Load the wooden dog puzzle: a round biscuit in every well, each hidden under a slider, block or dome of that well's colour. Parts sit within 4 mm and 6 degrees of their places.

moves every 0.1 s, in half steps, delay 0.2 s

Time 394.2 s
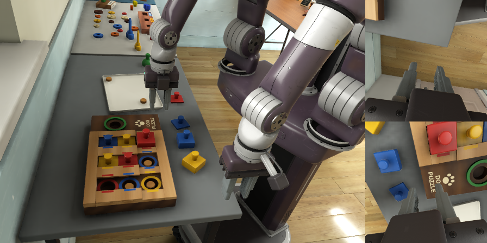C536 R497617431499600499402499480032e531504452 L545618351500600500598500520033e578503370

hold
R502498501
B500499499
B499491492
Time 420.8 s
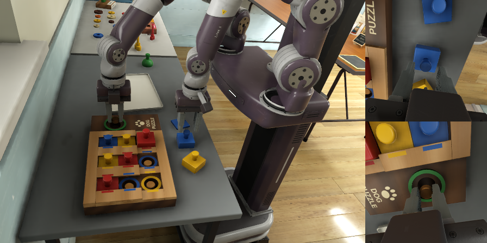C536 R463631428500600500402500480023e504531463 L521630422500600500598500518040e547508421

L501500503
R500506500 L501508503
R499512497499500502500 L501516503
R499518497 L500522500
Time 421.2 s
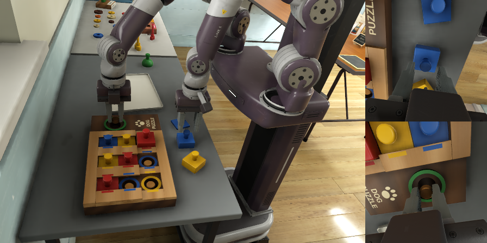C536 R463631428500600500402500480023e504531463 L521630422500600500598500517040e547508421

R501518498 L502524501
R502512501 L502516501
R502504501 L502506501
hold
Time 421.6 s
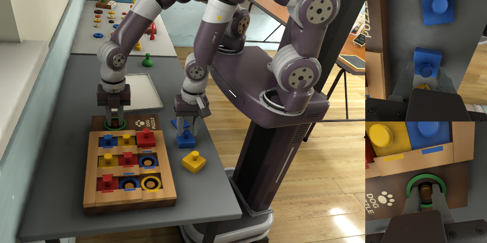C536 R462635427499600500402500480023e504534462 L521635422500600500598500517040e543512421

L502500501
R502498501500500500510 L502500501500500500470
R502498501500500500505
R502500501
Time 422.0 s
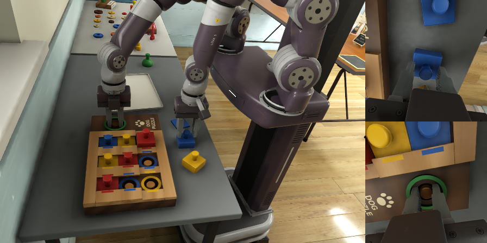C536 R462636427499600500402499480023e503534462 L521636422500600500598500517040e542513421

R502500501500500500497
hold
hold
hold
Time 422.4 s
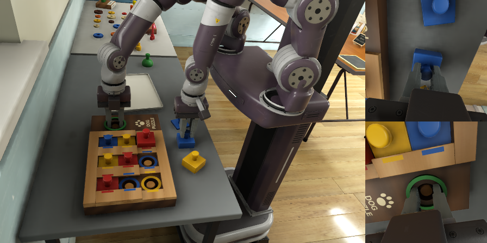C536 R463636428499600500402499480025e503535462 L521636422500600500598500517020e542513421

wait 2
R501490503500500500503
R502480505 L502496501
R503466523 L502490501
R506458547 L502484501
R509466574 L499476502
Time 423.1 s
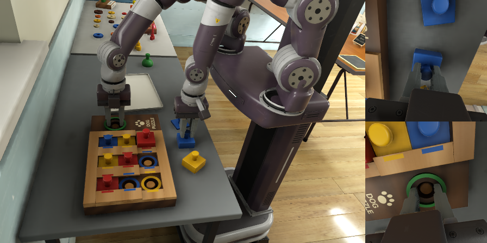C536 R462634428499600500402499480028e504533463 L521636422500600500598500517020e542513421

R512482596500500500512 L497472501
R511492607 L496468495
R511496610501500498500 L494468490
R513498611 L488468484502500501500
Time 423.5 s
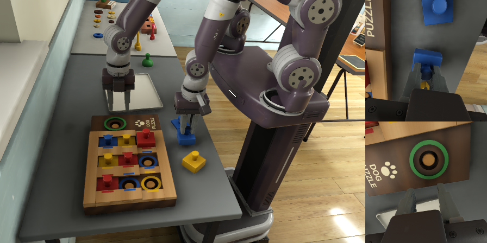C536 R464628443499600499402499480040e506523472 L520632422500600500598500517020e546509421

R513500611 L484468479
R513500611 L478468474
R513498611 L475468467500498500500
R513498611 L471468463502498501500
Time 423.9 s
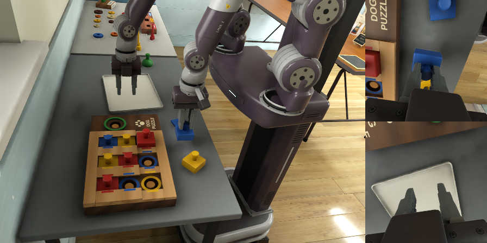C536 R466628466499600499402499480040e506517485 L518625418500600501598500517020e550505418

R513498611 L469470462
R513500611 L470472460502500501500
R513500611 L470476460
R513498611 L467484461502498501500
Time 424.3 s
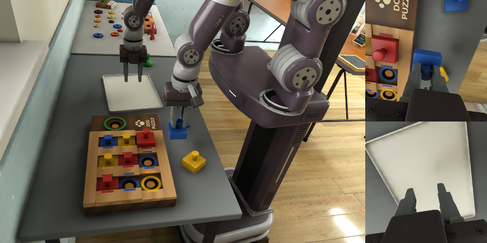C536 R469627490499600499402499480040e507513498 L511618411499600502598500518020e551503414

R511498610 L467492461
R511500610 L470504460502500501500
R513500611 L470512460
R513498611 L472516461502498501500
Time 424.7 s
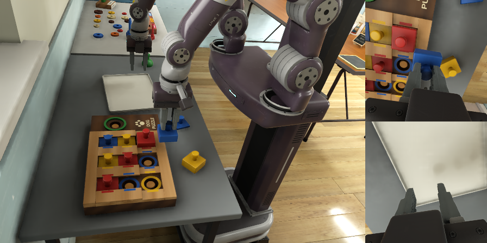C536 R471627514500600499402499480040e508512511 L504615402499600504598500519020e548504410

R511498610500500500500 L472520464
R511500610 L477522471
R512502605 L482520476
R510502588 L488516481501500503500
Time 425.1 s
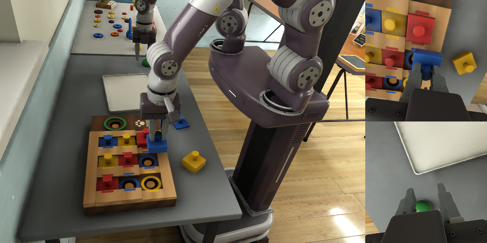C536 R474627538499600499402499480040e510513525 L497618393499600506598500520020e542509404

R509502565 L493512489
R506502538 L497506494
R503500515 L500502496
hold
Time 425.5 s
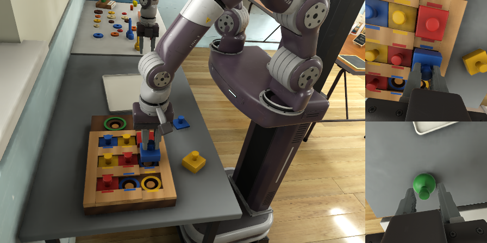C536 R476628557500600499402499480040e511515536 L494622389498600506598500520020e538513401

R502498501
hold
hold
hold
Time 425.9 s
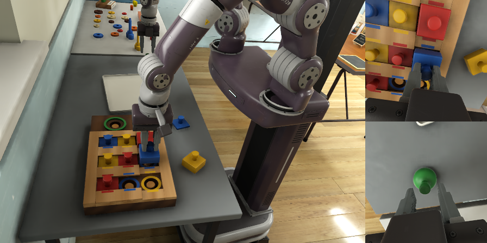C536 R476629559500600500402500480040e511516537 L494623389498600506598500520020e538513401

L501502498
L501506498
L500508500
L498510499
L500510496
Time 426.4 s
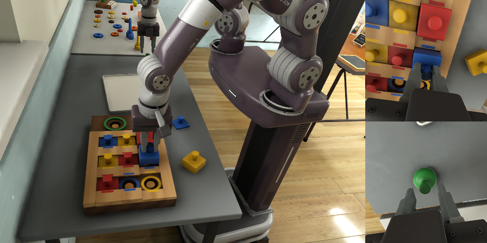C536 R476629559500600500402500480040e511516537 L493624389498600506598501520020e537514401

L503508495
L503508499496500500500
L502506504491500500500
L502504504491500500500
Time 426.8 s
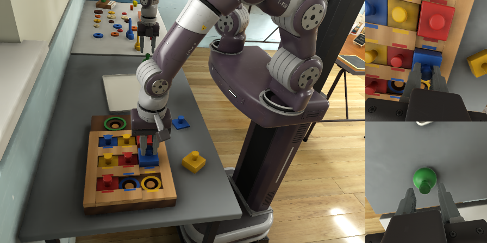C536 R476629559500600500402500480040e511516537 L493626388498600506598500520020e536515400

L501504503494500499513
hold
hold
hold
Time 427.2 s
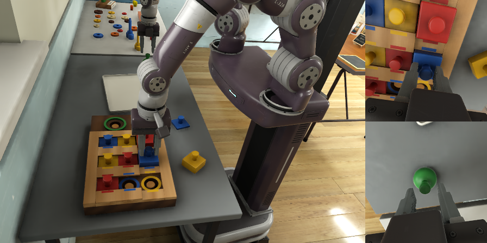C536 R476629559500600500402500480040e511516537 L493628389499600500598501520033e535516402

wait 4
L504498498
hold
hold
L503482499
L504464505
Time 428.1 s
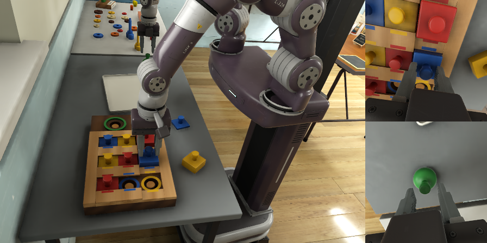C536 R476629559500600500402500480040e511516537 L493627389499600500598501520033e535516402

L509460517500498500500
L515470534500496500500
L524484555500492500500
L531494571501490498507
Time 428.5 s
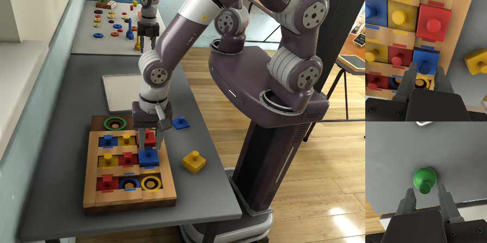C536 R476629559500600500402500480040e511516537 L494622390499600500598501520033e538512404

L534498579501488498500
L536500582501488498500
L536502582500488500500
L537506581500488500500
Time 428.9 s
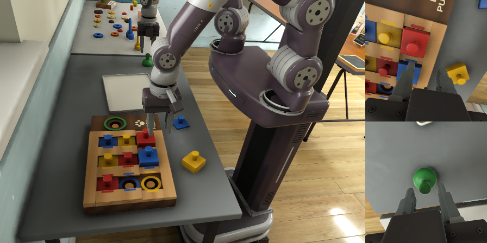C536 R476629559500600500402500480040e511516537 L499620405499600500596501527040e542508412

L537516581503488499500
L536530582503488499500
L534540582503488499500
L537548581503488499500
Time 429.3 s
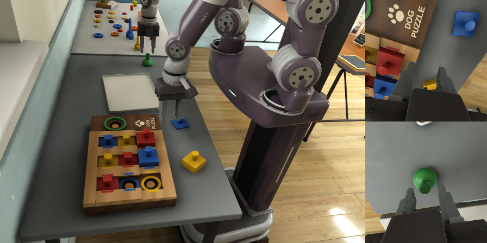C536 R476629559500600500402500480040e511516537 L507622423500600499593501536040e546507421

L534546574503490499500
L528538564503492499500
L521524544502494501500
L512512523502496501500
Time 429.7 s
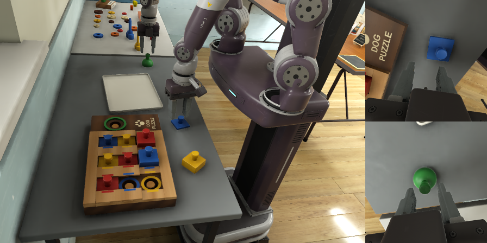C536 R476629559500600500402500480040e511516537 L514631440500600499590500544040e543511432

hold
hold
hold
L502508501
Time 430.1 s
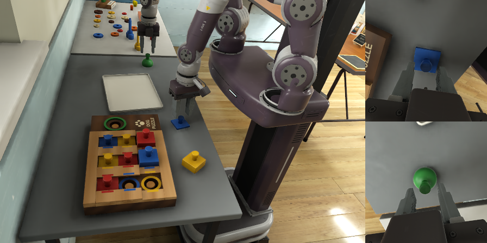C536 R476629559500600500402500480040e511516537 L516635447500600500588500547040e542514436

L502518501
L502522501
L503522499
L503516499
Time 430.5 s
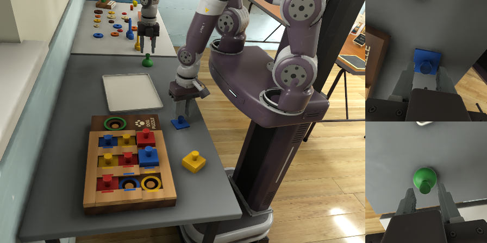C536 R476629559500600500402500480040e511516537 L516637447500600500589500546040e541515437

L501508498
L501502498500500500500
hold
hold
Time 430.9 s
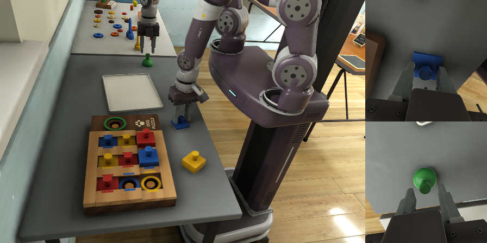C536 R476629559500600500402500480040e511516537 L516641447500600500589500546040e539518438

L502498501500500500470
hold
L501500498
hold
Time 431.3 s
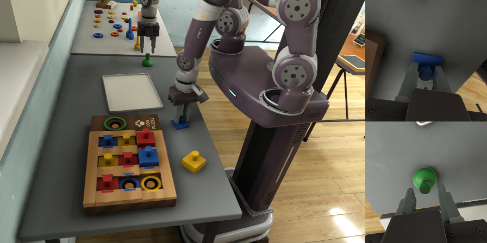C536 R476629559500600500402500480040e511516537 L516641447500600500589500546020e539518438

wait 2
L503498499
L503496499
L501488498
L501478498
L500468496
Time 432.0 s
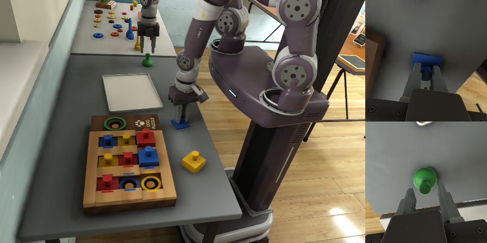C536 R476629559500600500402500480040e511516537 L516640447500600500589500546020e539518438

L501462489
L497458473502502501500
L489456455502506501500
L484456431500508500500
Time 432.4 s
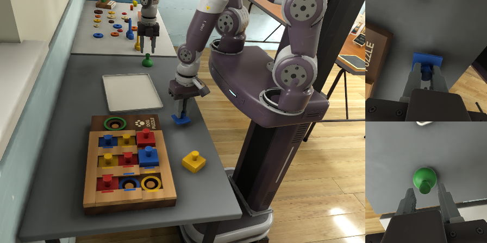C536 R476629559500600500402500480040e511516537 L516633445500600500589500546020e542513436

L480456413500508500500
L478456405502510501500
L478456400500510500500
L478458398499510502500
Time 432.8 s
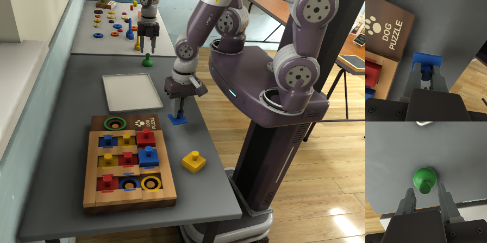C536 R476629559500600500402500480040e511516537 L512623430500600502591499541020e547507425

L476462397499512502500
L476468397500512500500
L476476397500510500500
L476486397501510503500
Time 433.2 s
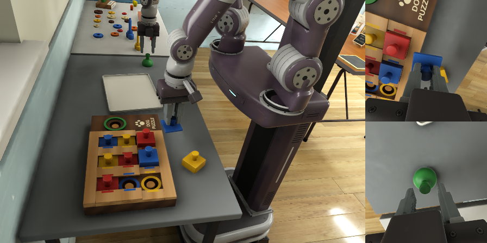C536 R476629559500600500402500480040e511516537 L507615408499600504594500533020e550503414

L476498397501510503500
L478522400500510500500
L480542406499510502500
L483556421499508502500
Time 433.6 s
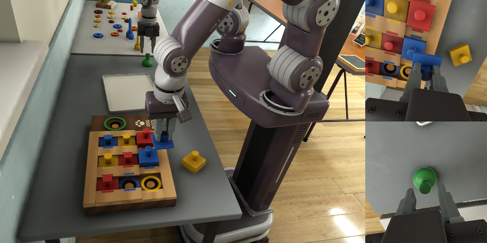C536 R476629559500600500402500480040e511516537 L501613386499600506597500526020e547505403

L489560443499506502500
R503498499 L495546465499504502500
L498526483
L501510494
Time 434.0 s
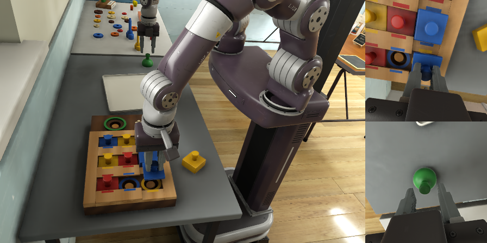C536 R476629559500600500402500480040e511516537 L498625371499600507598499521020e539515392

hold
hold
L500500500
hold
L501504498
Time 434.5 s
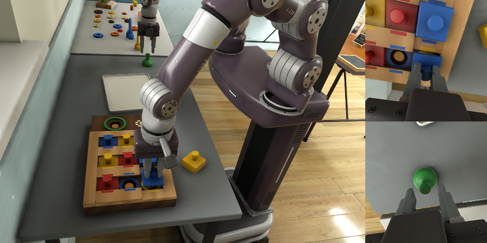C536 R476629559500600500402500480040e511516537 L498627370498600506598500520020e538518390

L501506498
L500508500
L500508500
L500510496
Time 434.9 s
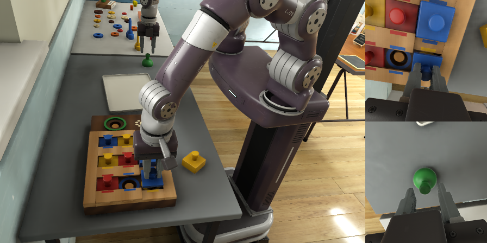C536 R476629559500600500402500480040e511516537 L497628370499600506598500520020e537518390

L501510494
L503508499496500500500
L503506502489500499500
L503506502490500497500
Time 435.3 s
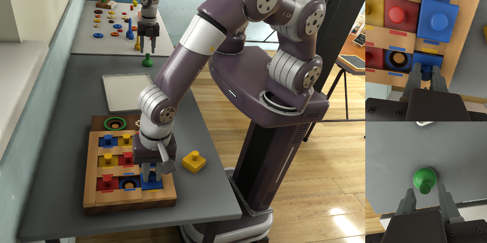C536 R476629559500600500402500480040e511516537 L497630369499600507598500520020e536520389

L502504501494500499500
L497500501
L494498499
hold
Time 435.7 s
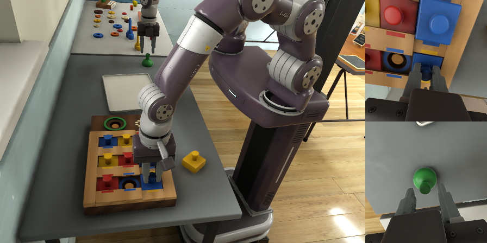C536 R476629559500600500402500480040e511516537 L497632370500600500598500520020e535520391

L498498499
hold
hold
L497498498
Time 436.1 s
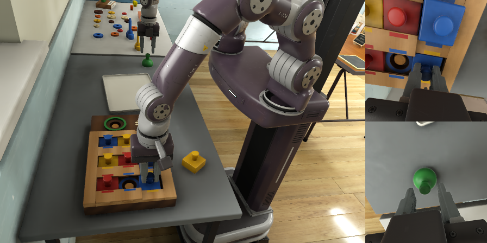C536 R476629559500600500402500480040e511516537 L496632370500600500598500520020e535521391

R503500499 L489498496
R504508500 L472498493
R506516501 L457500491
R503522502 L452500491
R503522499 L459498491
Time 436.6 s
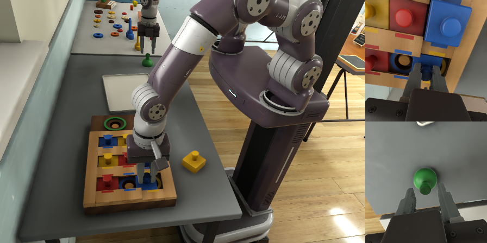C536 R476629559500600500402500480040e510516537 L493632369500600500598500520020e533522390

R503514499 L476498493
R503506499 L490498497
hold
hold
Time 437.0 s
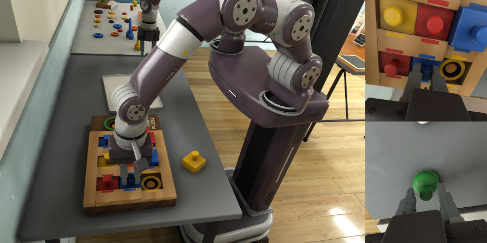C536 R476634559500600500402500480040e509519538 L484632367500600500598500520020e529526390

R500498500500500500472 L503500499500500500513
hold
R503500499
hold
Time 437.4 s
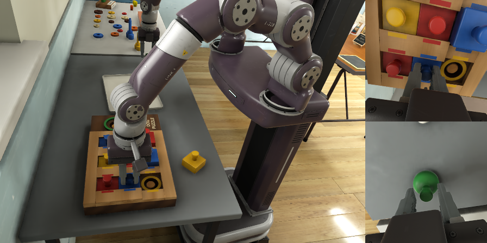C536 R476634559500600500402500480038e509519538 L484632367500600500598500520031e528527390

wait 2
R503496499 L500496500
R503490499 L500494500
R501472498 L503486499
R500456496 L504478500
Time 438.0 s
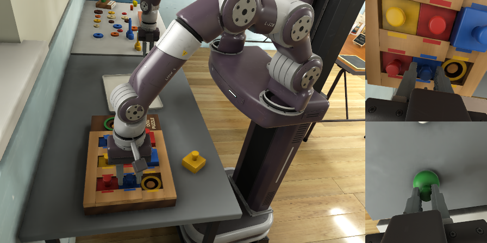C536 R476634559500600500402500480020e509519538 L483632367500600500598500520033e528527390

R498446478 L504474500
R498444455 L507474504500498500500
R495454428 L512478507500494500500
R492468408 L519484511500492500507
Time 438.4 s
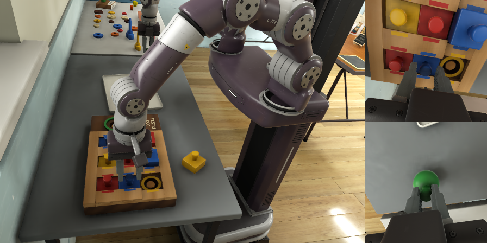C536 R476626557500600500402500480020e512514535 L484628367500600500598500520033e530524391

R492482397 L526492515500490500500
R491492394 L532496520500486500500
R491498394 L538496526500484500500
R491498394 L543498529501482498500
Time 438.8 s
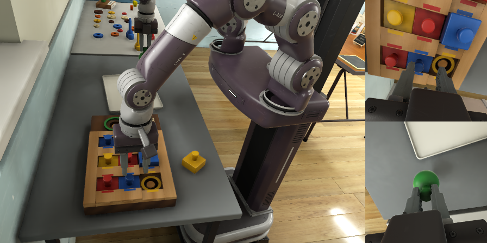C536 R474619539500600500402500480020e514508523 L487625370500600500597500526040e533520393

R491498394 L545498530501482498500
R491500394 L545500530500480500500
R491500394500500500500 L545500530500480500500
R491500394 L547500531501480498500
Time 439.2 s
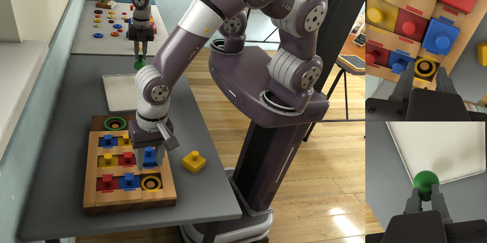C536 R472619516500600500402500480020e514507512 L496625376500600500592500538040e537515396

R491500394 L545500530501482498500
R491498394 L544504532500482500500
R491498394 L546506533500480500500
R489500393 L547506531501480498500
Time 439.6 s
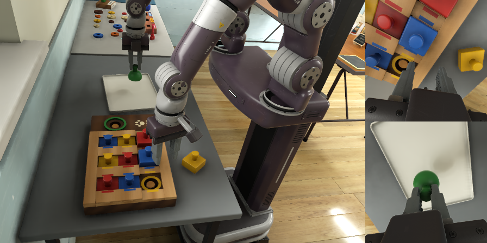C536 R469619493500600501402500480020e512508500 L505625382500600500586500552040e542511399

R489500393497500501500 L545508530503480499500
R489500393 L545508530502480501500
R491500394 L543508529500482500500
R491500394 L540508527500484500500
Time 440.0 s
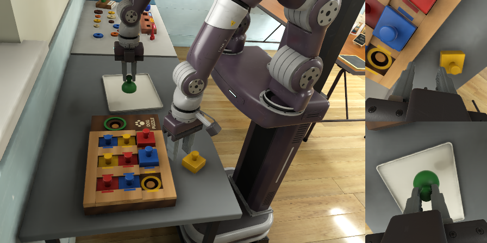C536 R467619470500600501402500480020e510511488 L515627389500600500577500564040e547509403

R489502393 L535508524501486498500
R490506396 L528508520501488498500
R491512403 L522506515500492500500
R493518415 L515504511500494500500
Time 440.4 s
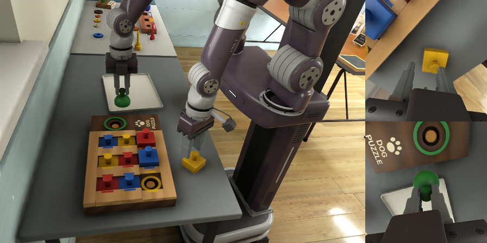C536 R464619447500600501402500480020e508517476 L523629395500600500568500573040e549508405

R496516442 L509502508
R498508471
R499502490
hold
